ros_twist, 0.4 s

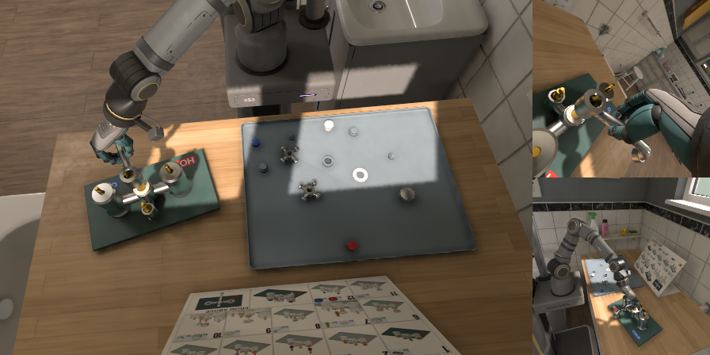R 385 -315 979, -5 -2 -100, 34 -94 0, 13, tips 13 26 104, 20 52 106, 5 52 105. Base. Camera 747 -16 1600, -42 0 -91, 7 100 -3

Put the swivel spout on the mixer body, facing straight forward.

twist: {linear: {x: -0.001, y: 0.002, z: -0.025}, angular: {x: 0.00, y: 0.00, z: 0.00}}
gripper: {position: 0.000}
thumb: {thumb_x: 0.000, thumb_y: 0.000, thumb_z: 0.000}
index: {index_x: 0.000, index_y: 0.000, index_z: 0.000}
middle: {middle_x: 0.000, middle_y: 0.000, middle_z: 0.000}
cmd_vel: {linear: {x: 0.000, y: 0.000}, angular: {z: 0.000}}
